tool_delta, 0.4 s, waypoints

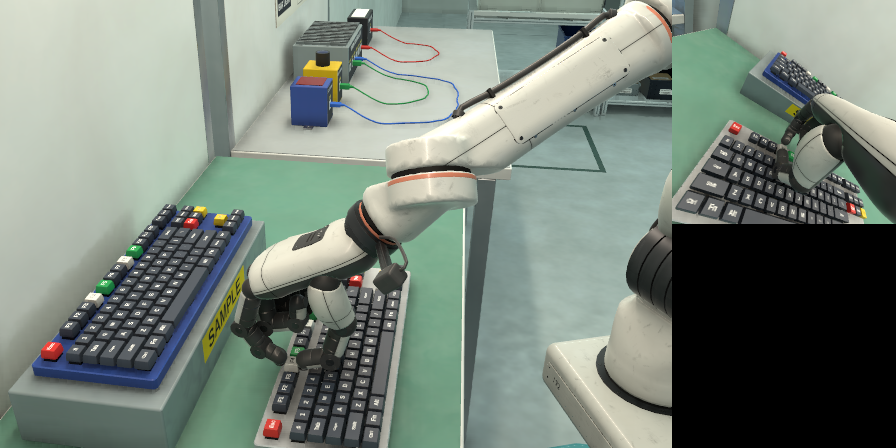R -55 533 642, -5 100 1, -97 -6 25, 2, tips 25 48 155, 26 80 157, 9 64 89, -14 61 80, -31 59 73. Camera 564, 0 47 88, 100 0 0

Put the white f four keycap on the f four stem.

R500500502500500500498t500505498i501495498m500500500r500500500l501500500
